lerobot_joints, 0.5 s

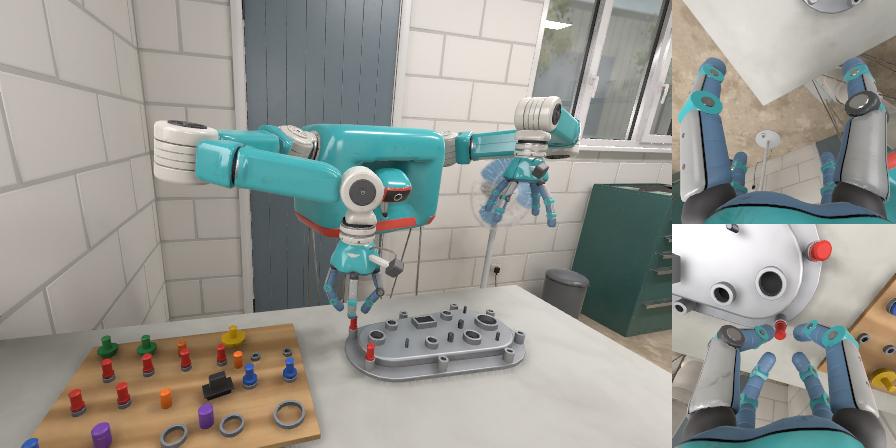R joints 67 74 -70 121 -92 82 7, 385 -297 955, -1 0 -100, -58 -81 1, 29, tips 0 -22 124, 21 0 123, 0 21 123, -22 0 123. L joints 89 46 -63 106 -80 99 -11, 413 122 1092, 0 0 -100, 0 -100 0, 126, tips 0 73 123, 73 0 123, 0 -73 123, -73 0 123. Torso joints 479. Base. Camera 812 -593 1253, -83 49 -27, 50 86 4
{"right_j1.pos": 66.9, "right_j2.pos": 73.7, "right_j3.pos": -69.7, "right_j4.pos": 120.8, "right_j5.pos": -92.5, "right_j6.pos": 81.8, "right_j7.pos": 7.2, "right_grip.pos": 23, "right_thumb_x.pos": 0.0, "right_thumb_y.pos": -21.5, "right_thumb_z.pos": 123.5, "right_index_x.pos": 21.4, "right_index_y.pos": 0.0, "right_index_z.pos": 122.8, "right_middle_x.pos": 0.0, "right_middle_y.pos": 21.2, "right_middle_z.pos": 123.1, "right_ring_x.pos": -21.6, "right_ring_y.pos": 0.0, "right_ring_z.pos": 123.2, "left_j1.pos": 89.1, "left_j2.pos": 45.8, "left_j3.pos": -62.7, "left_j4.pos": 105.6, "left_j5.pos": -80.5, "left_j6.pos": 98.9, "left_j7.pos": -10.7, "left_grip.pos": 100, "left_thumb_x.pos": 0.0, "left_thumb_y.pos": 72.7, "left_thumb_z.pos": 123.1, "left_index_x.pos": 72.8, "left_index_y.pos": 0.0, "left_index_z.pos": 123.1, "left_middle_x.pos": 0.0, "left_middle_y.pos": -72.8, "left_middle_z.pos": 123.1, "left_ring_x.pos": -72.8, "left_ring_y.pos": 0.0, "left_ring_z.pos": 123.1, "t1.pos": 478.5, "forward.pos": 0.0, "left.pos": 0.0, "turn_left.pos": 0.0}

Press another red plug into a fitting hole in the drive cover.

{"right_j1.pos": 63.0, "right_j2.pos": 88.1, "right_j3.pos": -66.8, "right_j4.pos": 121.2, "right_j5.pos": -87.7, "right_j6.pos": 79.1, "right_j7.pos": 7.5, "right_grip.pos": 21, "right_thumb_x.pos": 0.0, "right_thumb_y.pos": -20.1, "right_thumb_z.pos": 123.0, "right_index_x.pos": 20.0, "right_index_y.pos": 0.0, "right_index_z.pos": 122.5, "right_middle_x.pos": 0.0, "right_middle_y.pos": 20.3, "right_middle_z.pos": 122.8, "right_ring_x.pos": -19.5, "right_ring_y.pos": 0.0, "right_ring_z.pos": 122.9, "left_j1.pos": 89.1, "left_j2.pos": 45.8, "left_j3.pos": -62.7, "left_j4.pos": 105.6, "left_j5.pos": -80.5, "left_j6.pos": 98.9, "left_j7.pos": -10.7, "left_grip.pos": 100, "left_thumb_x.pos": 0.0, "left_thumb_y.pos": 72.7, "left_thumb_z.pos": 123.1, "left_index_x.pos": 72.8, "left_index_y.pos": 0.0, "left_index_z.pos": 123.1, "left_middle_x.pos": 0.0, "left_middle_y.pos": -72.8, "left_middle_z.pos": 123.1, "left_ring_x.pos": -72.8, "left_ring_y.pos": 0.0, "left_ring_z.pos": 123.1, "t1.pos": 478.5, "forward.pos": 0.0, "left.pos": 0.0, "turn_left.pos": 0.0}
